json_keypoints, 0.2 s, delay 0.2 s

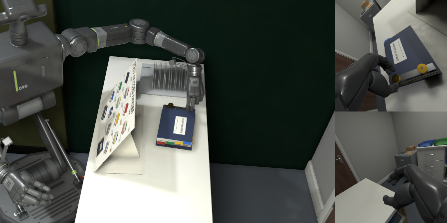R 589 -206 201, 46 71 -53, 89 -35 29, 35, tips 15 22 124, 24 72 125, 7 72 125, -10 40 66, -21 39 60. L 426 571 71, 0 0 -100, -81 59 1, 31, tips 15 -24 124, 23 -70 125, 7 -70 125, -10 -40 66, -21 -39 59. Base. Camera 1427 -524 1383, -53 51 -68, 63 77 9
{"right": {"points": [534.0, -292.0, 264.9, 564.1, -196.6, 193.2, 613.2, -216.0, 209.1], "thumb": [15.2, 21.7, 124.3], "index": [23.7, 71.8, 125.4], "middle": [6.6, 72.0, 125.1], "ring": [-9.9, 40.4, 65.7], "little": [-21.0, 38.7, 59.7]}, "left": {"points": [426.4, 570.6, 190.5, 405.3, 586.1, 70.7, 446.4, 556.0, 70.4], "thumb": [15.0, -23.8, 124.3], "index": [23.4, -69.6, 125.1], "middle": [6.7, -69.6, 125.4], "ring": [-10.0, -40.3, 65.7], "little": [-21.2, -39.1, 59.2]}, "base": [0.0, 0.0, 0.000]}

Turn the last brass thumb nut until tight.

{"right": {"points": [534.2, -292.2, 264.6, 564.5, -196.8, 193.0, 613.4, -216.2, 208.9], "thumb": [15.3, 21.8, 124.3], "index": [23.5, 72.1, 125.4], "middle": [6.6, 72.4, 125.1], "ring": [-9.9, 40.9, 64.8], "little": [-20.7, 38.6, 59.8]}, "left": {"points": [426.1, 570.9, 176.8, 405.9, 586.4, 56.8, 447.1, 556.5, 56.8], "thumb": [14.8, -23.5, 124.2], "index": [23.8, -69.9, 124.8], "middle": [6.6, -69.8, 125.5], "ring": [-10.0, -40.1, 65.7], "little": [-21.0, -39.2, 58.8]}, "base": [0.1, 0.0, 0.000]}
